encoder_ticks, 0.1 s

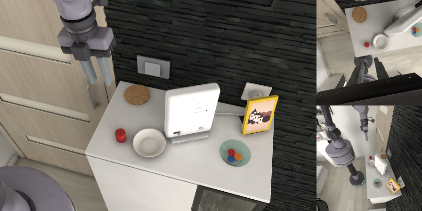R joints 12 6 114 -24 67 -31, 393 -98 1462, 2 -9 -100, 5 -99 9, 30. Torso joints 512. Camera -47 -372 1988, 59 17 -79, 27 -96 0
2183,2119,3348,1775,2816,1701,30,512

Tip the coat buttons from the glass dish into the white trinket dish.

2231,2148,3385,1746,2706,1710,24,512
